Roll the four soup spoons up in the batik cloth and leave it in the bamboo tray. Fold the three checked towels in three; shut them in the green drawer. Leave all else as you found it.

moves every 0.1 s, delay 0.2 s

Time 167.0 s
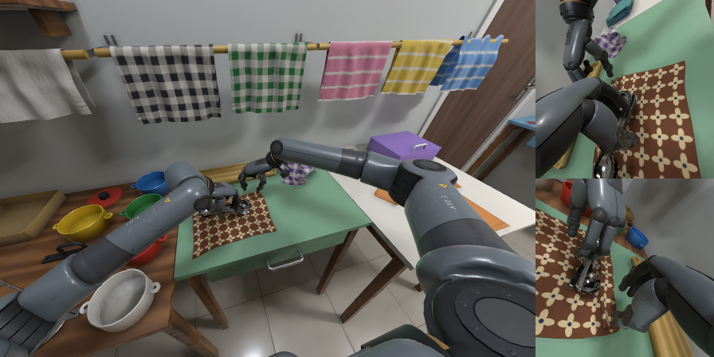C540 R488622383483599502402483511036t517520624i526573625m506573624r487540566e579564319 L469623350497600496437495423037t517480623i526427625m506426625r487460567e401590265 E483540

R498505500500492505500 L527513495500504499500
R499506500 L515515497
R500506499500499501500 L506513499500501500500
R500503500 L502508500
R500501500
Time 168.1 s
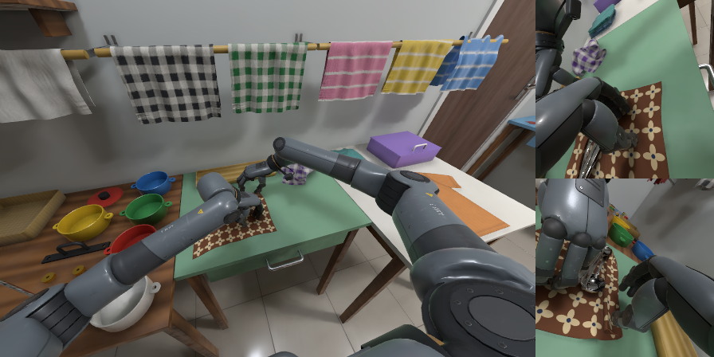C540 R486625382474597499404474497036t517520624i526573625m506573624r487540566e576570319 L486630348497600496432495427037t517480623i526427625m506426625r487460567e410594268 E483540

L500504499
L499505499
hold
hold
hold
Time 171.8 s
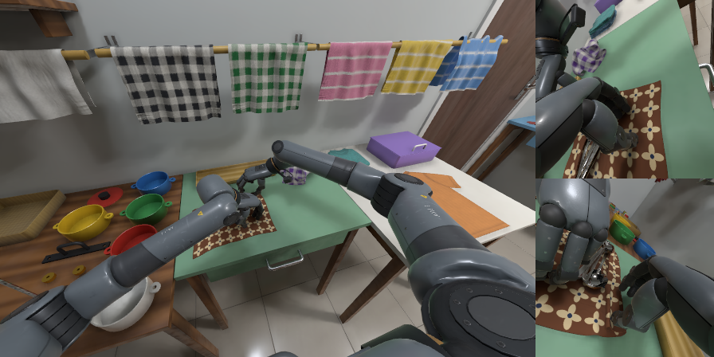C540 R485629383474597499403474497036t517520623i526573625m506573624r487540566e574572319 L486631348498600497432496427037t517480623i526427625m506427624r487460567e409595268 E483540

R499501506
R499501507
R498502508
R498501509 Li500498500
R498501510
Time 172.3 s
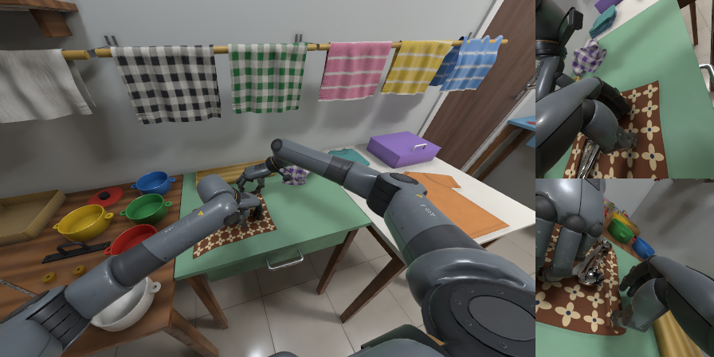C540 R485629386474597499403474497035t517521623i526573625m506573624r487540566e571573320 L486631348498600497432497427037t517480623i526427625m506426624r487460567e409595268 E483540

R497501510t498498500
R497501510t498498501
R497501510
R498502510 Li500498500
R498502510t498498500
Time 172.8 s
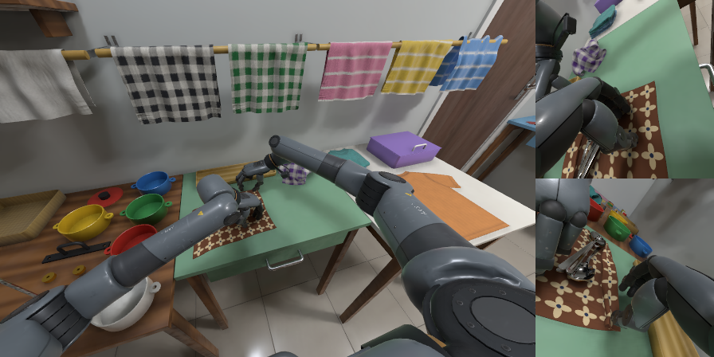C540 R483629390474597499403474497035t517521624i526573625m506573624r487540566e565573322 L486631348498600497432496427037t517480623i526427625m506426624r487460567e409595268 E483540

R498502509
R498502508 Li500498501
R498502507
R499502506 Lm500501500
hold
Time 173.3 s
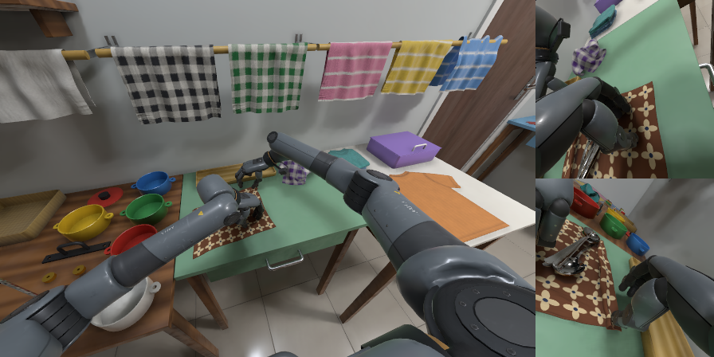C540 R482628395474597499403474497036t517520624i526573625m506573624r487540566e558573323 L486631348497600497432496427037t517480623i526427624m506426624r487460567e409595268 E483540

hold
Rt498498499
Lm500499500
hold
hold
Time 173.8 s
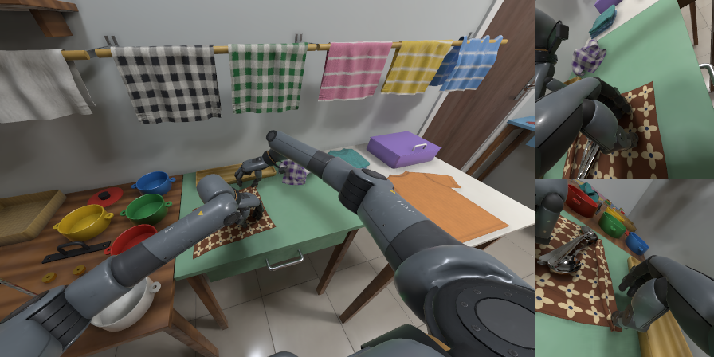C540 R482628396474597499403474497036t516520623i526573625m506573624r487540566e556572323 L486631348498600497432496427037t517480623i526427625m506427624r487460567e409595268 E483540

L500505499
Rt499499501 L501505497
L501505495
L502505494
R500501501 L503505492
Rt499498500 L504505491i500501500
Rt501500500 L504505491
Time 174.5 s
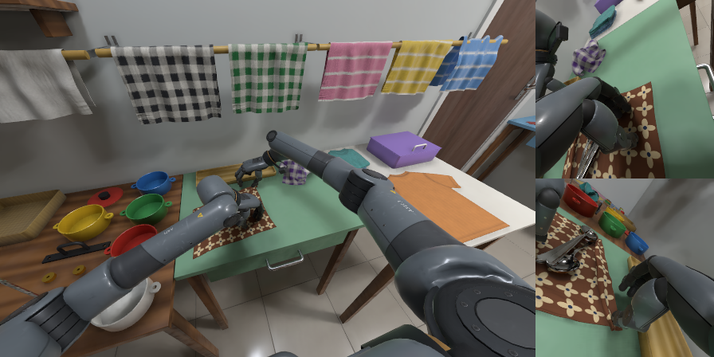C540 R482628396474597499403474498036t517521624i526573625m506573624r487540566e556572323 L486631347498600498432497427038t517480623i526425625m506426624r487460567e409595268 E483540

L504504490i500501500
L503504490
L503505490
L504504490i500501500
L503504491
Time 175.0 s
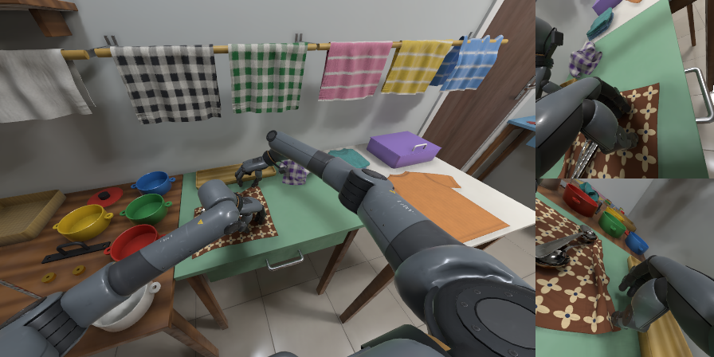C540 R482629396474597499403474497036t517520624i526573625m506573624r487540566e556572323 L488631342498600497432496427037t517480623i526426625m506426624r487460567e409597266 E483540

L502504494
L502504495
Rt500501500
Li500499500
hold
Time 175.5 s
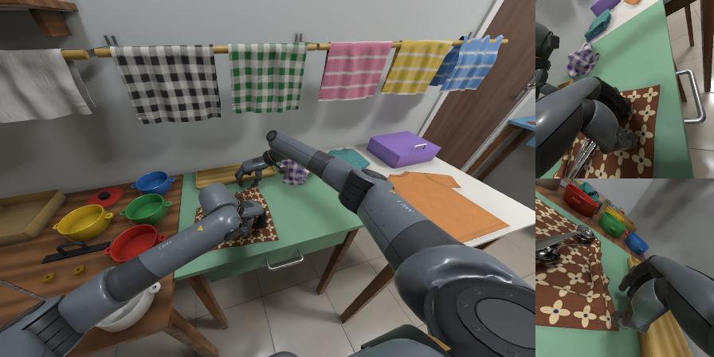C540 R482629396474597499403474497036t517520624i526573625m506573624r487540566e556572323 L489631339497600497432496427037t517480623i526428625m506426624r487460567e408598264 E483540

hold
R501491499 L499495498
R503483497500500499500 L495487497500500500500
R508481492500502497500 L483481497503500498500
R513484486500505495500 L470482495504500496500
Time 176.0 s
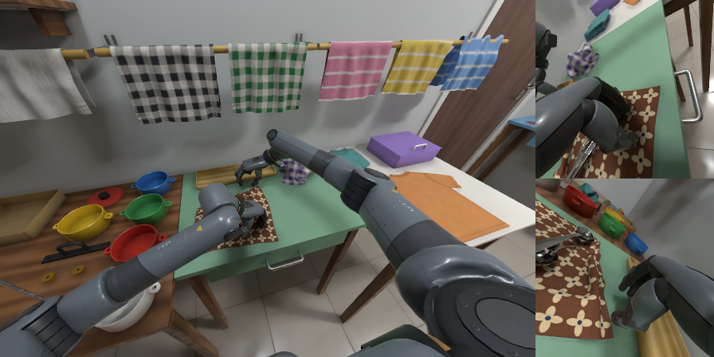C540 R483626395474597499403474497036t517521624i526573625m506573624r487540566e557572323 L489630338497600497432496427037t517480623i526427624m506426624r487460567e408597264 E483540

R515489482500505494500 L461486495504500496500
R515494481500505494500 L457492497504500496500
R515497481499505495500e530486492 L456495500504500496500
R515498479499504495500 L457496501504500496500
R514498474499504494500 L458496504505500495500
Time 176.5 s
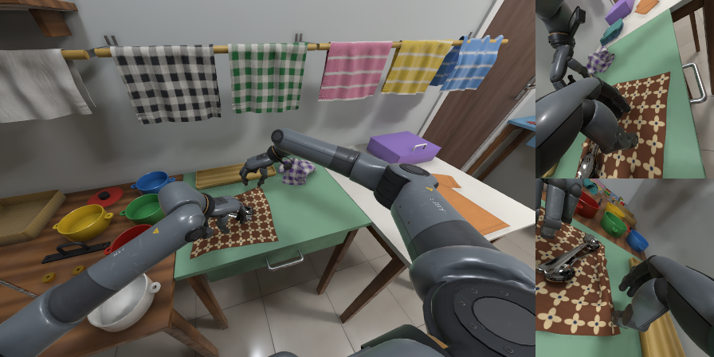C540 R490620388484599501402484506036t517521624i526573625m506573624r487540566e574567320 L471622337504600505432506427037t517480623i526427624m506426624r487460567e396595254 E483540

R512499468499505493500 L459496508506500494500
R507500462499505494500 L463497513507500494500
R500501459499504494500 L469497518507500493500
R495503458499504494500 L474497522507500493500
R490503458499504495500 L477498523508500493500
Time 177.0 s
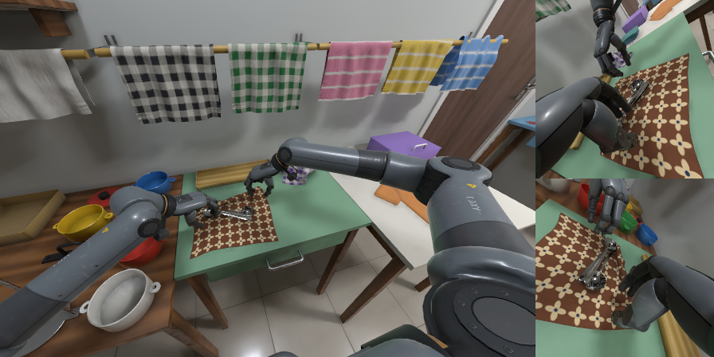C540 R496620371495600501401495515036t517521624i526573625m506573624r487540566e589559315 L450620342514598516433522429037t517480623i526427624m506426624r487460567e387592240 E483540

R485504460498504495500e502494499 L480500523508500492500
R480504463498504495500 L483500523508500493500
R473505468 L488501522505500495500
R467506473500501499500 L493502519502500498500
R464507478500500499500 L496504516
